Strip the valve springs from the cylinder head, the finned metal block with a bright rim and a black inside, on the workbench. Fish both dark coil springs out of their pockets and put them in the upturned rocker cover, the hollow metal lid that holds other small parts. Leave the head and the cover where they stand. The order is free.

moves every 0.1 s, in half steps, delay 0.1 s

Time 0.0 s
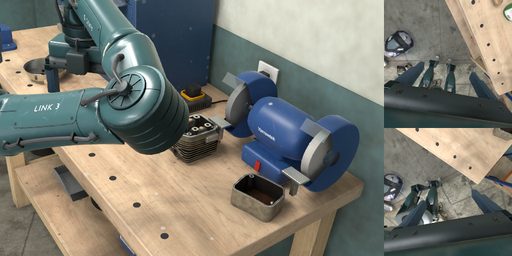C531 R461605435500600500599500485110e491566368 L384611494500600500599500484110e310564487

hold
R500506500 L500506500
R500520500e500518500 L500518500e500518500
R500536500e500536500 L500536500e500536500
R500548500e500548500 L500550500e500548500
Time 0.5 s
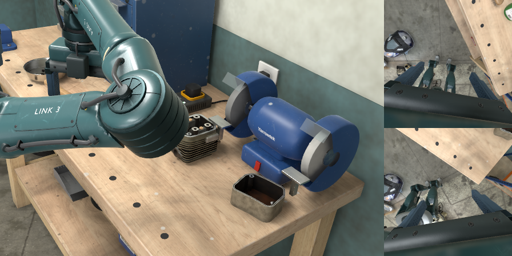C531 R461608435500600500599500485110e492567368 L384614494500600500599500484110e310566487

R500552500e501550499 L500554500e499550501
R500550500e500546500 L500550500e499548501
R500542500e500542500 L500542500e500542500
R500530500e499538501 L500530500e501536499
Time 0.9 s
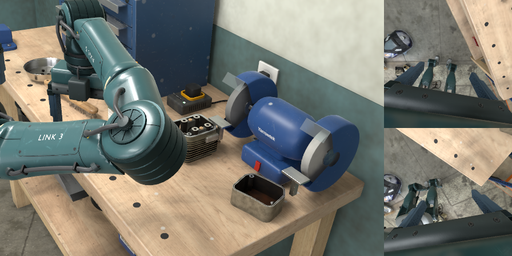C531 R461619435500600500599500485110e492577368 L384624494500600500599500484110e309576487

R500514500e499524501 L500514500e500522497
hold
hold
hold
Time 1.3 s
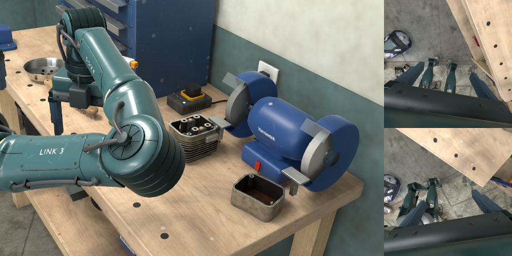C531 R461621435500600500599500485110e491582368 L384627494500600500599500484110e310581487

R500502500
hold
Re509514508
Re517530516
Re522538521
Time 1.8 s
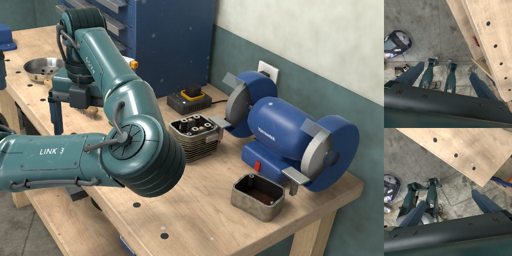C531 R461621435500600500599500485110e492583368 L384627494500600500599500484110e310581487

R501502501500502500460
R501504501500504500460
R503510508502514504460e494492489
R509518520506530508460
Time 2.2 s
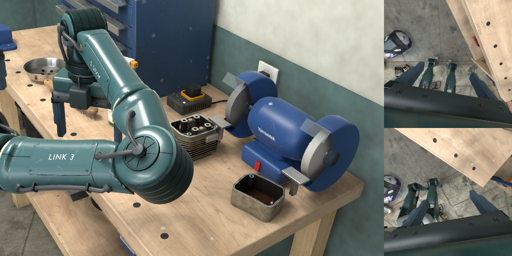C531 R461622435500600500599500483096e495588371 L384627494500600500599500484110e310580487

R517530532509546511460
R520538540512558514460
R523542546513566518460
R523542546513568518463
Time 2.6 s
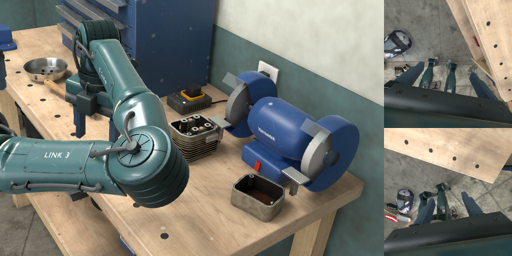C531 R463628441493600506589509455060e493586368 L384627494500600500599500484110e310581487

R525542549513568515500
R527540553510568512500
R531532557503568511500e516512529
R537524563495570509500e533536558
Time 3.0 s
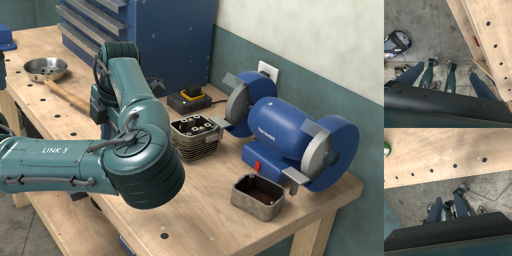C531 R468637451488597519556522420024e492585367 L384627494500600500599500484110e310581487

R539516564490564505500e541562579
R537512560487558502500e539594592
R537510554486554503500e533640599
R541512555486558503500e513652614
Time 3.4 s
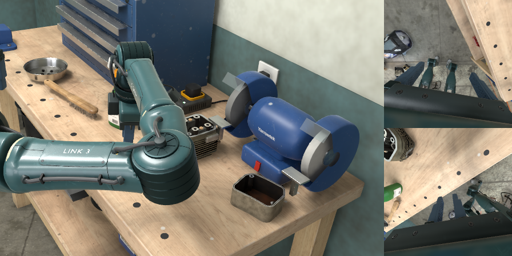C531 R476640464493598518513518403023e500597382 L384627494500600500599500484110e310580487

R544512564484564502500e496608618
R543510568483568498500e489552608
R542508567483570495500e486516597
R543506565484570491500e484498587
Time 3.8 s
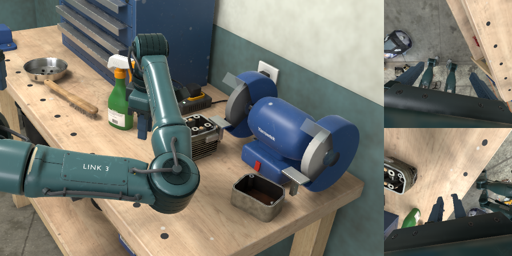C531 R485643479498600507462506408023e499621410 L384627494500600500599500484110e310581487

R544506564486568489500e484480578
R544506564487570488500e482466574
R544506564487570488500e477464574
R541504561491570486500e472468573
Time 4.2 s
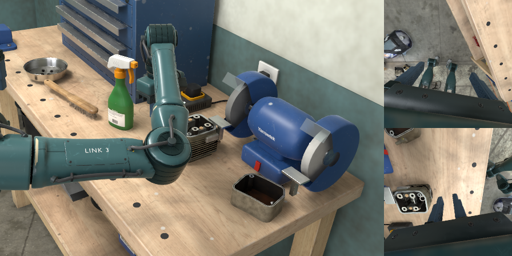C531 R493644491506600496427502432023e496617422 L384627494500600500599500484110e310581487

R541504558492570485500
R540504554495568482500
R535506553495568479500
R533506547495562479500
